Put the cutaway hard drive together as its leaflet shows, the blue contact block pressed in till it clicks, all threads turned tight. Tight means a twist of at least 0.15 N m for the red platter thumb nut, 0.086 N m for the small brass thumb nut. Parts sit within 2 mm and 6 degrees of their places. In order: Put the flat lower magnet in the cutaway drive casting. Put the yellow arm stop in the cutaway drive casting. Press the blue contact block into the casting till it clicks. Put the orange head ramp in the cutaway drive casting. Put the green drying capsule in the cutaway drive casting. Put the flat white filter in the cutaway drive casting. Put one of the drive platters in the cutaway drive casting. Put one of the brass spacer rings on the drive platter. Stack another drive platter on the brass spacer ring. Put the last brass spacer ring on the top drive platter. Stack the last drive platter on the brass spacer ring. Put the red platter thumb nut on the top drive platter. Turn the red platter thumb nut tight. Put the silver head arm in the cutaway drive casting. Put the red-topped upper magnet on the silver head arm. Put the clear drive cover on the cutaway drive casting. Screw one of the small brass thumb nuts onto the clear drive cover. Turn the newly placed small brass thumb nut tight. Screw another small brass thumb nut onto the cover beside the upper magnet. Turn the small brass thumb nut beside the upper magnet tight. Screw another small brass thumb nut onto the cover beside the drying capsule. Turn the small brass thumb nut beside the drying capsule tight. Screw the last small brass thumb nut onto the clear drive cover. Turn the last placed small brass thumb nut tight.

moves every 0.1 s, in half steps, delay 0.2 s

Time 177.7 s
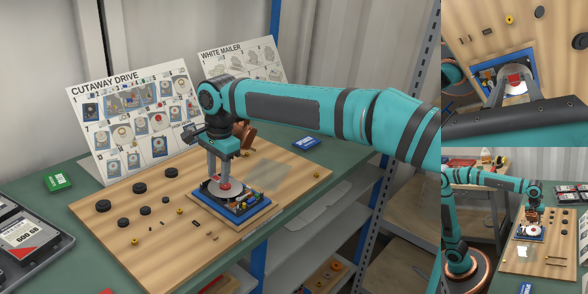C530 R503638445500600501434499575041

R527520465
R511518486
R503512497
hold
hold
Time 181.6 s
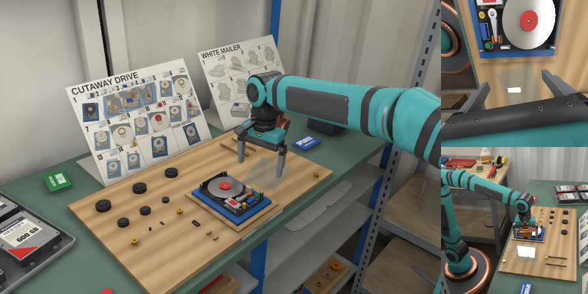C530 R533642472499600499415500553110

R521534532
R508526509
R502514499
hold
hold
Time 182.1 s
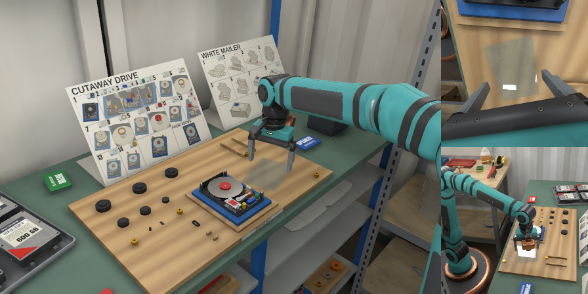C530 R538649480500600499413500549110

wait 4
R500498496
hold
hold
hold
R498512497
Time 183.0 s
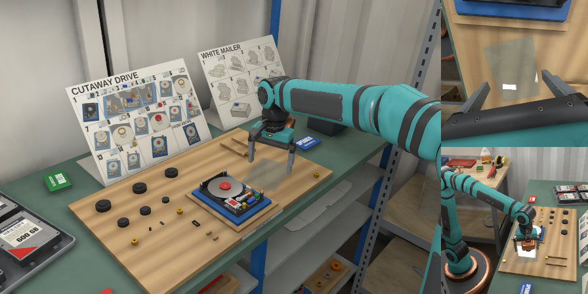C530 R538649480500600500413500549110

R496526497
R496534497
R499528498
R501518497
R501510497
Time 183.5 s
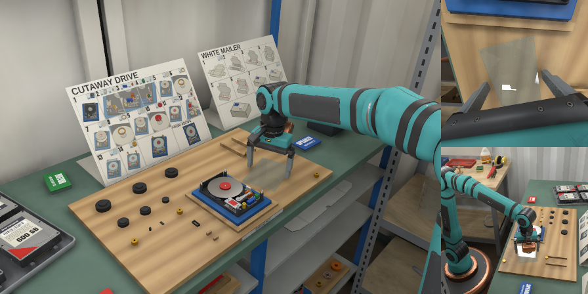C530 R537655480500600500413500549110

hold
R499500498500500500494
hold
R501500497500500500494
R501500497500500500494
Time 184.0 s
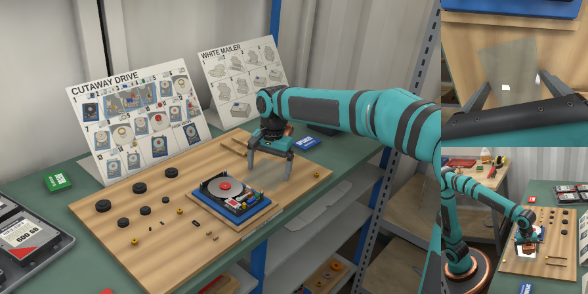C530 R537655480500600500413500549103

hold
R501500497500500500494
hold
R501490497
R501476497
R501448497
R496428493500494500500
R478424473500472500500
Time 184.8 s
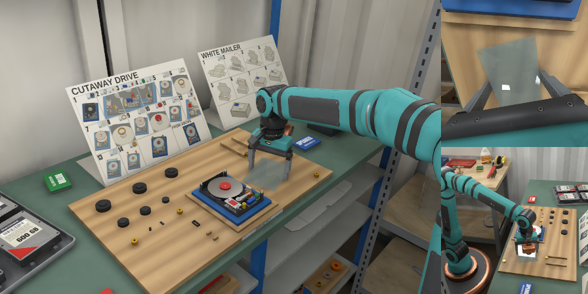C530 R537653480500600500413500549101

R456436449500444500500
R434458426500418500500
R425478413500404500500
R425492413500404502500
R432496418500412502500
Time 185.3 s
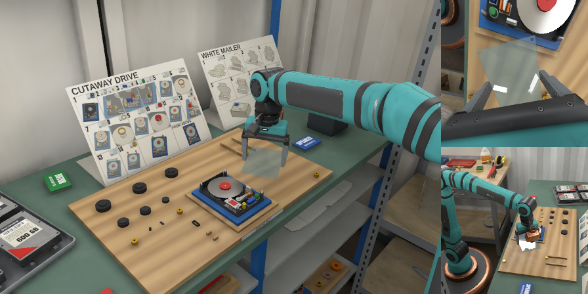C530 R529640471501600500401501514101

R442496431500424502500
R448498439498432502500
R450498442497436501500
R453500445499440502500
R465506458500454500500
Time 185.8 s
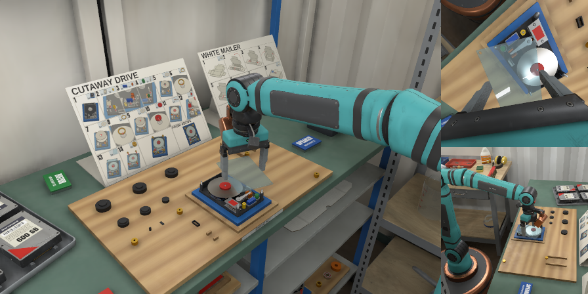C530 R515640455500600500412500453101

R479510472500472500500
R490510487499488502500
R497504494
hold
R501498499500500500500
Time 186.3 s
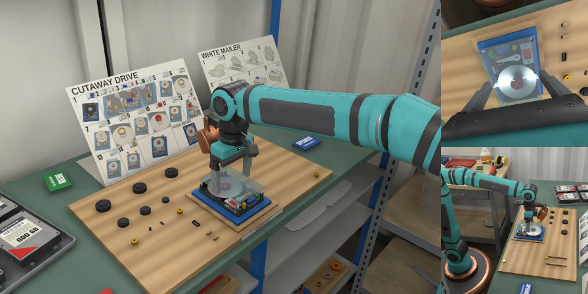C530 R508642448500600500428500431101

hold
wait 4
R501498501
hold
hold
hold
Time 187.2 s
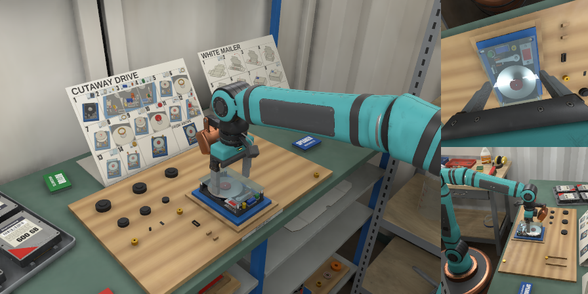C530 R508642448500600500428500431101

R503500497
R503502497
R503504497
hold
R501504499
R500506497
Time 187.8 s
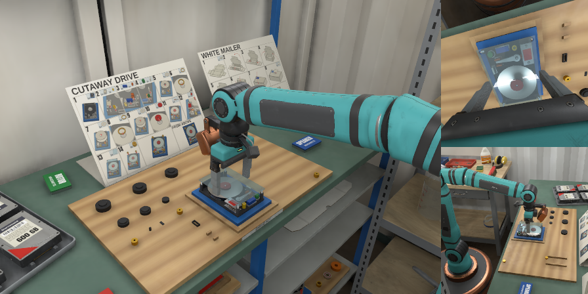C530 R509643448500600500428500431101

R500510497
R501510499
R501508499
R501504499
hold
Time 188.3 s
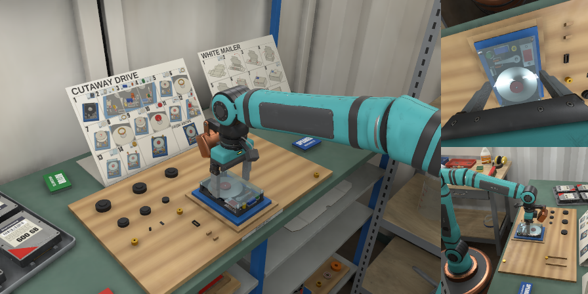C530 R509645448500600500428500431101

hold
R501500499500500500510
R501500499500500500506
hold
hold
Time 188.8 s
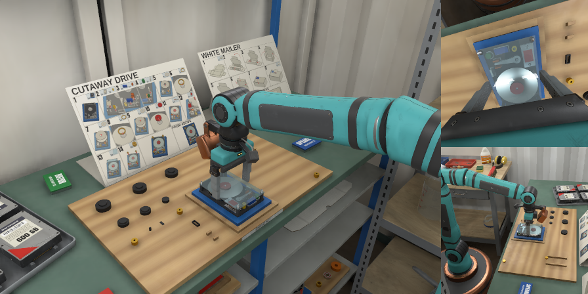C530 R509646448500600500428500430110

R500488497
R497472497501496501500
R480462489501480501500
R452464478500452500500
R423482466500426500494
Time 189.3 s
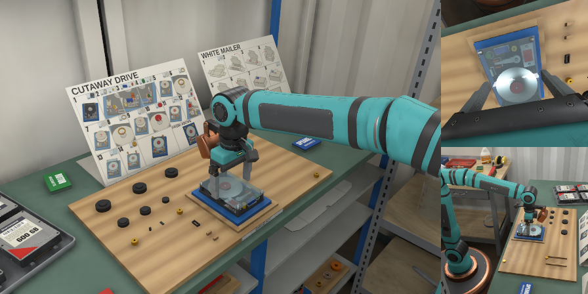C530 R508643448500600500429500430107

R405502459500408500500
R400516454500402500500
R397522454500400500500
R405524459498408501500
R418526466498420502494
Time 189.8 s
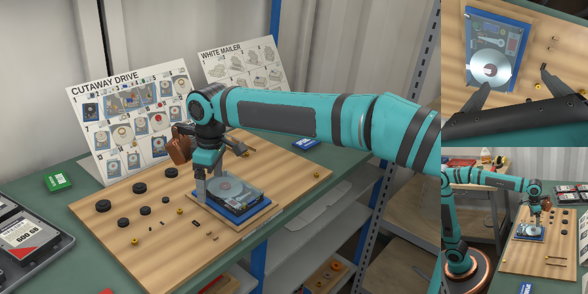C530 R490642440501600501483501402107

R443524475498444502500
R470524485500470502494
R491518494
R501510498499498502494
hold
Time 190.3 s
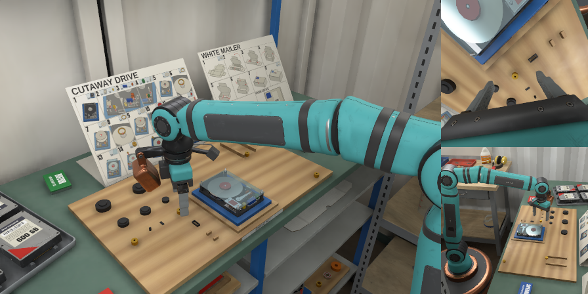C530 R475648434500600500530500405088

R502498501500500500494
hold
R501498498500500500494
hold
R501498498500500500494
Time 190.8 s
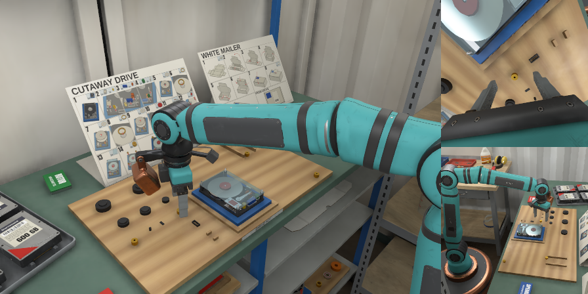C530 R475649434500600500530500405070

hold
R503498499500500500494
hold
R503498499500500500494
hold
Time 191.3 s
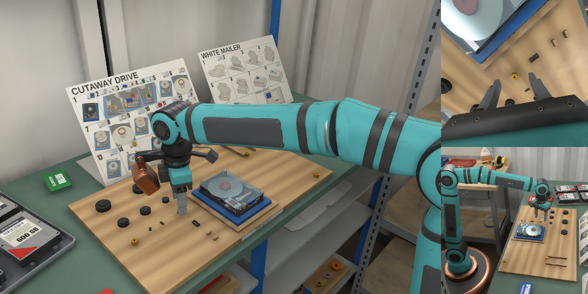C530 R475649434500600500531500405058

R500498500500500500494
hold
R503498499500500500494
R503498499
R503496499500500500494
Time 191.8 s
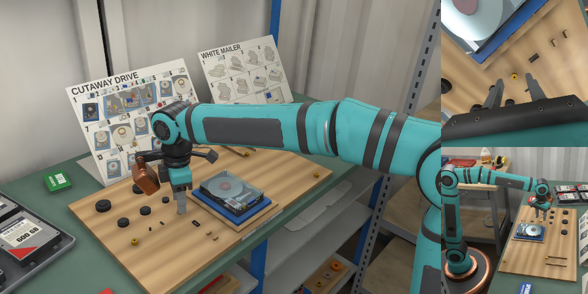C530 R475649434500600500531500405040

hold
R500498500500500500494
hold
R503498499500500500497
R503504499
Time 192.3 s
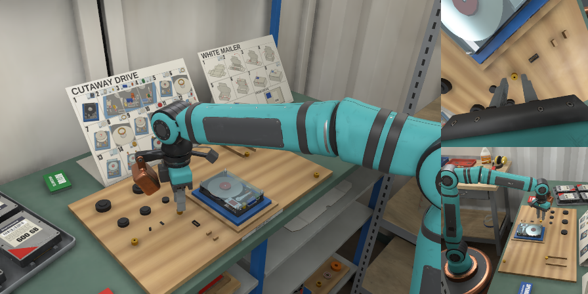C530 R475649434500600500531500405028

R503516499
R500524500
R500524500
R501518498
R503512499
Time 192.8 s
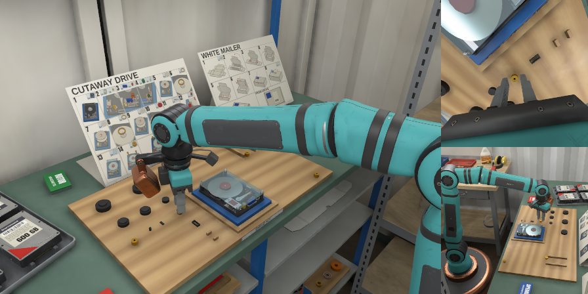C530 R475652434500600500531500405025

hold
R502500501500500500494
hold
R501498498500500500494
R501498498501500503494
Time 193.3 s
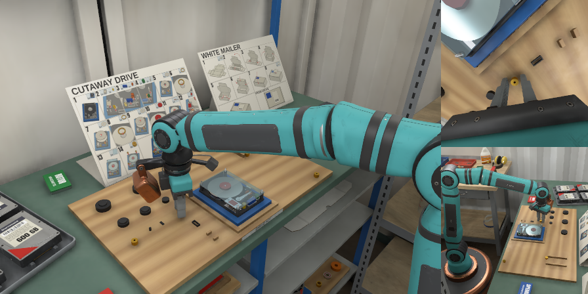C530 R475654434500600500531500405019

R501498498501500503494
hold
R503496499500500500500
R502490501500500500495
R502478501500498500500
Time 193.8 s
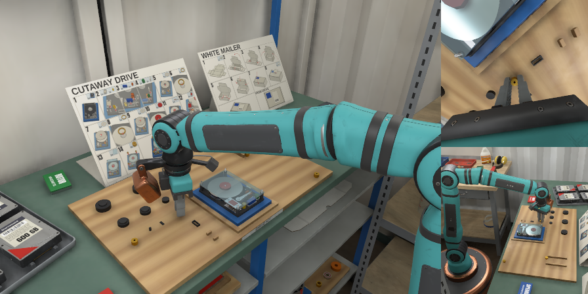C530 R475654434500600500530500405014

R511462512500480500500
R524448529500452500500
R533448544500432500500
R536456547500428500500
R534468544501430498500
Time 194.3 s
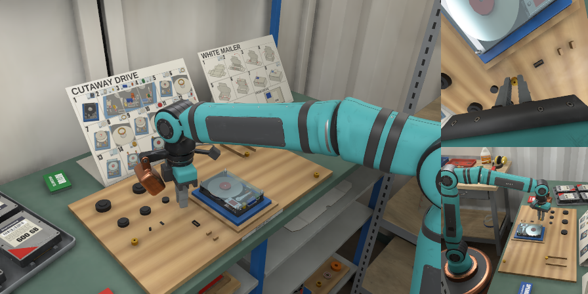C530 R478646438499600500552500415014

R534474544501432498500
R533476543501434499500
R533476543500434500500
R528484534500444500500
R521492527500456500500
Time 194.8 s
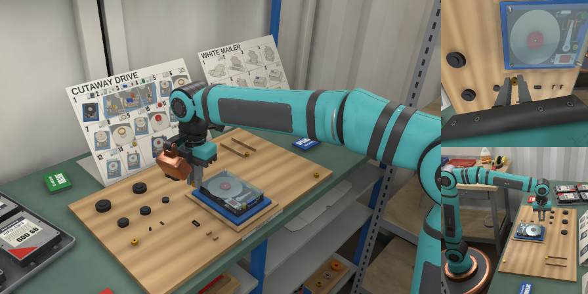C530 R486641448500600500588500453014

R512500514502474499500
R506502506
hold
R502500499500500500500
hold
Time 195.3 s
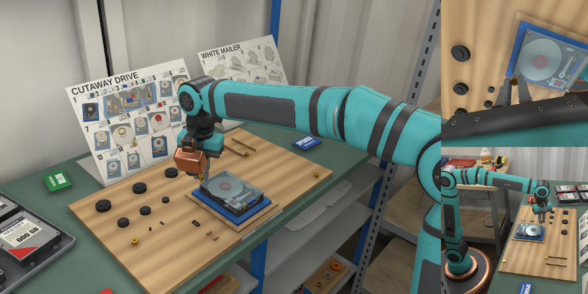C530 R488640452500600500596500472014

hold
hold
R501500498
R502502499
R502504499
R500504500
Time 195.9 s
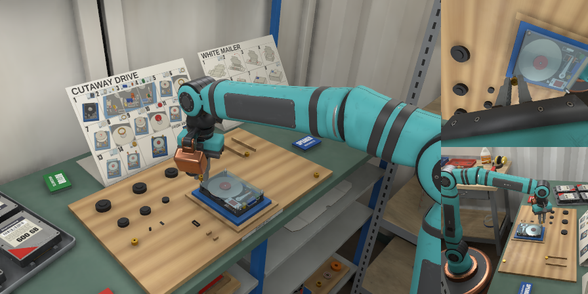C530 R489641452500600500596500472014

R499504498
R499504498
R501504498
hold
R502502499
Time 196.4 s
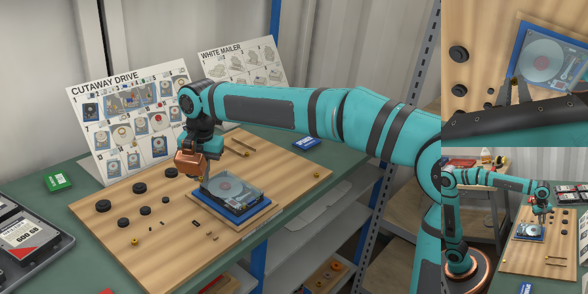C530 R488642452500600500596500472014

R502502499
R502502499
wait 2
R501500498500514500500
R501500498500536500500
R501500498500574500500
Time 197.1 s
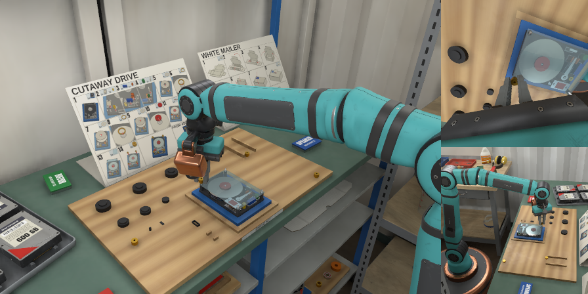C530 R489643452500600500596500472014

R501500497500606500500
R501500497500626500500
R500500497500632500500
R500500497500634500500
R501500498500634500500
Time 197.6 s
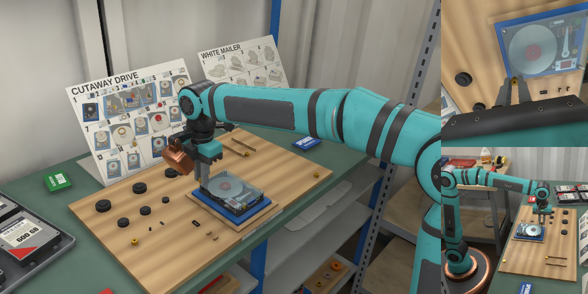C530 R489643452500600500557500418014

R501500498500636500500
R500500498500636500500
R500500498500636500500
R499500498500634500500
R500500500500634500500
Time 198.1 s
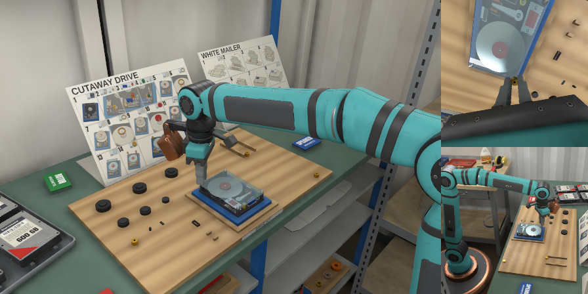C530 R489643452500600500448500414014

R500500500500634500500
R500500500500634500500
R500500500501634498500
R500500500502634498500
R502500500502634500500
